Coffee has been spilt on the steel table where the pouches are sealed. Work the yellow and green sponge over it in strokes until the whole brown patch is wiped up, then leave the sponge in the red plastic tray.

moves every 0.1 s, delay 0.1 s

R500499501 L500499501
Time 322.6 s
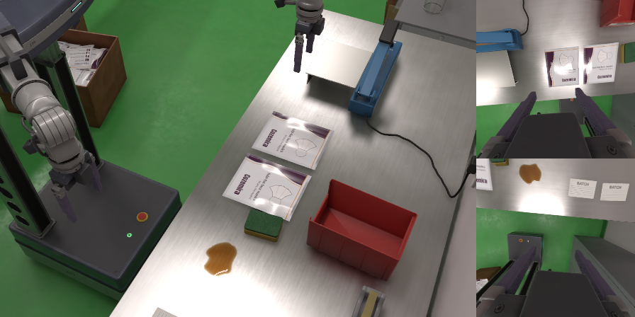C551 R414736409500600500456500410080e399674429 L543736526500600500456500410080e520674535

R508499503499500498500 L498499501499500498500
R521499506497499494500 L496499501497499494500
R537497511495499489500 L493497502495499489500
R551495515493498485500 L492495503493499485500
R559493518492498483500 L490492504492499483500
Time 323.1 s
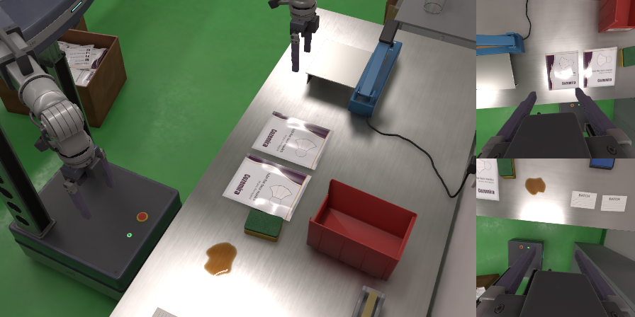C551 R427736412512599494457500410080e403674435 L541736527512599494457500410080e510674539

R562490519492498483500 L490489504491498482500
R563487519492498482500 L490486504491498481500
R563484518493498482500 L490483504492498481500
R562482518493497481500 L490480504492498481500
R562480518493497482500 L489478504492498481500
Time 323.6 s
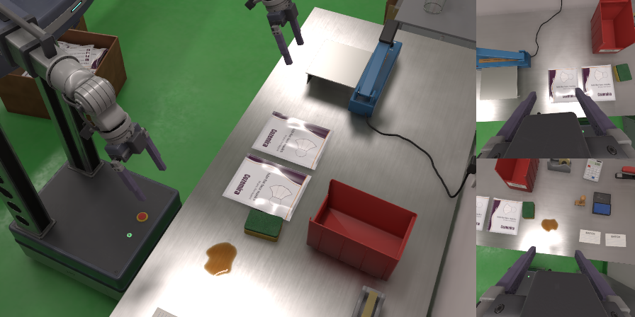C551 R453731420536592484459500409080e411674446 L537731529538591483459500409080e492674547

R560478518493498482500 L489476504492498481500
R560475518493498482500 L489473504492498481500
R557474517493498482500 L490471504492499482500
R553474516494498484500 L490471504493499483500
R552474516494498484500 L490470504494498483500
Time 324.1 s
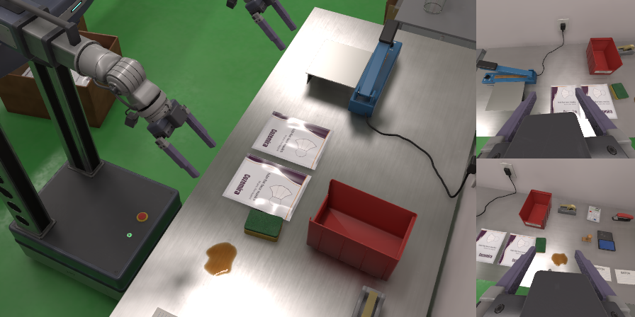C551 R482721428561575475463500407080e422674456 L532719530564572473461499408080e470674555

R553472517494498484500 L490467504493498482500
R552471516494498484500 L490466504493499482500
R544474514495498486500 L491469504494499485500
R535478511497498489500 L492475503496499488500
R525483508498499492500 L494481501497499491500
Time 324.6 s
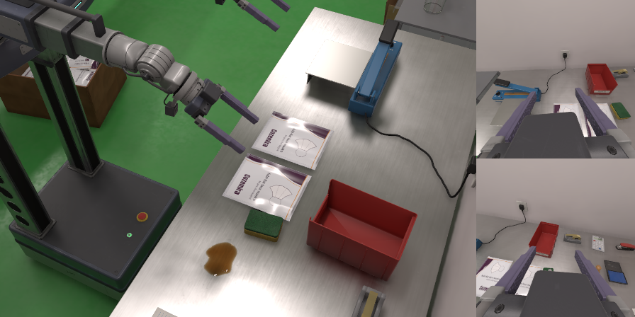C551 R506709435578556471466500406080e434674463 L528705532581549468464500407080e455674561

R517488505498499494500 L496486501498499494500
R508493503
L499496500499500499500
hold
hold
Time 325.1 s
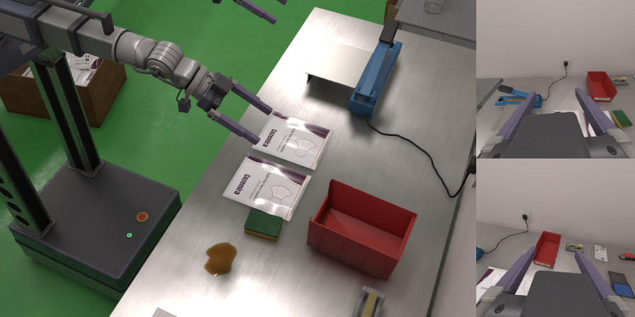C551 R512705436582550471467500406080e438674465 L527700533585542468464500407080e450674562

hold
R500499500
hold
hold
hold
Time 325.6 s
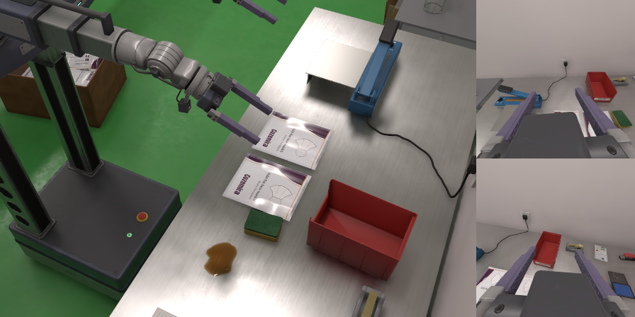C551 R512705436582550471467500406080e438674465 L527700533585542468464500407080e450674562

hold
R500502500 L499502500
R500506500e500506500 L499505500e500506500
R499510500e500511500 L500510500e500511500
R499514500e499515500 L500514500e500515500
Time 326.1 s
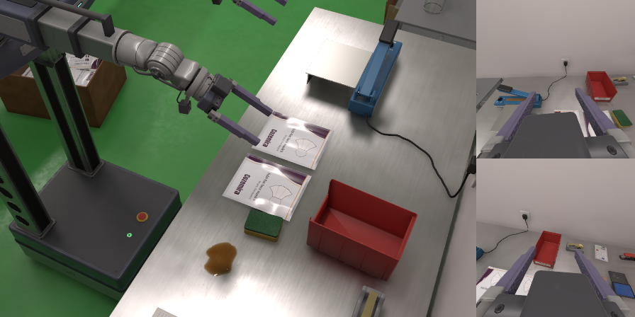C551 R512707436582550471467500406080e438675465 L526702533585542468464500407080e450675562

R499518500e500519500 L500518501e500519500
R500522500e501522500 L499522501e500522500
R500526500e501524500 L500526500e501524500
R500529500e502525500 L500529500e501525499
R500531500e502525499 L500531500e502525499
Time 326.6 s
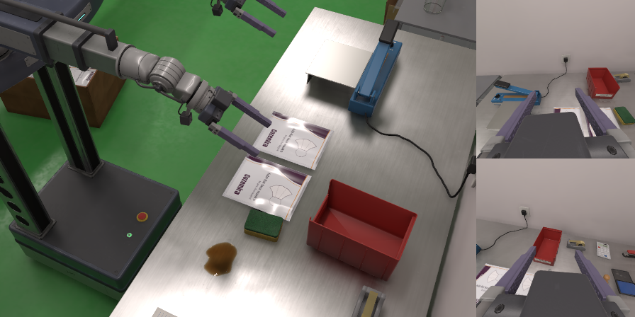C551 R512717436581550471467500406080e438684465 L527712533584543468464500407080e450684562

R500530500e502525500 L499529500500500499500e501525499
R499527500e500525500 L499527500e500525499
R499527500e500525500 L499526500e500525499
R499526500e500525500 L500526500e500525500
R500527500e500525500 L500526500e500525500
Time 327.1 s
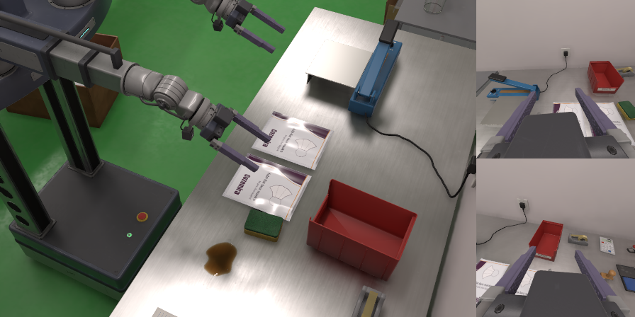C551 R512731436581551471467500406080e439699465 L526726533584544468464500407080e450699562

R500528500e501525500 L500528500e501525500
R500528500e501525500 L499528500e501525500
R499526500e500525500 L500526500e500525500
R499526500e500525500 L500526500e500525500
R499527500e500525500 L500527500e500525500
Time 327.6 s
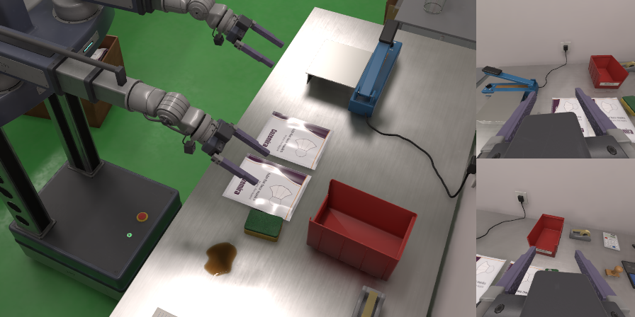C551 R512742436581551471467500406080e439709465 L527738533584544468464500407080e450709562

R500528500e501525500 L499528500e500525500
R500528500e501525500 L499527500e500525500
R500528500e501525500 L499527500e500525500
R500527500e500525500 L500527500e500525500
R500527500e500525500 L500527500e501525500
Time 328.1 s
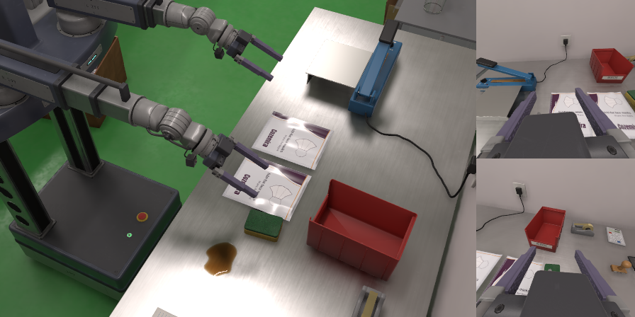C551 R512755436581552471467500406080e439721465 L526750533584544468464500407080e450721562

R499527500e500525500 L500527500e500525500
R499527501e500525500 L499527500e500525500
R499526500e500525501 L499526500e500525500
R500526500e501525500 L500526500e500525500
R500527500e501525500 L500527500e501525500
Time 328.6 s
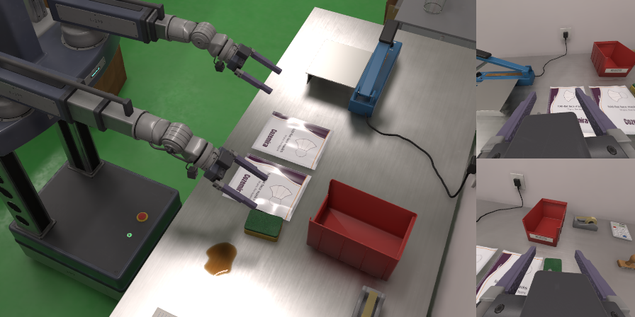C551 R512767436581551471467500406080e439734465 L526762533584544468464500407080e450734562

R500528500e501525500 L500527500e501525500
R500528500e501525500 L500527501e500525500
R500527500e501525500 L500527501e500525500
R499527500e500525500 L500528500e500525500
R499526500e500525500 L499526500e500525500
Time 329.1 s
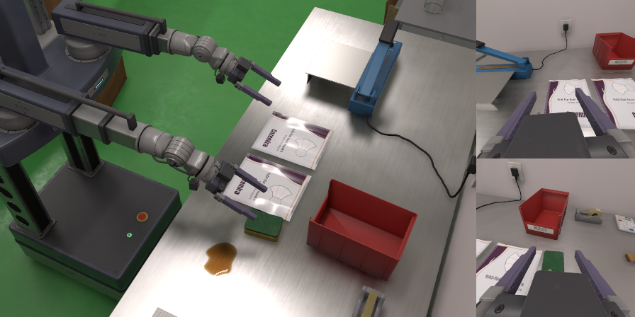C551 R512780436581551471467500406080e439746465 L527775533584544468464500407080e450746562

R499525500e500525500 L499525500e499525500
R500523500e499525501 L499522500e498525500
R500519500e499523501 L500519500e499523500
R500514500e499517501 L500514500e499517500
R500509500e500510500 L500509500e500510500
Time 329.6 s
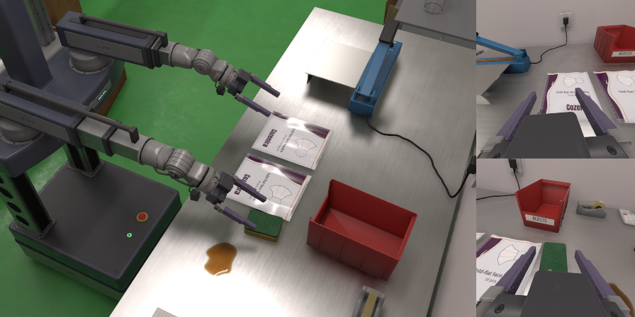C551 R512792436582550471467500406080e438760465 L527787533585542468464500407080e450760562

R500504500e500505500 L500504500e500505500
hold
hold
hold
R502506500501500503500
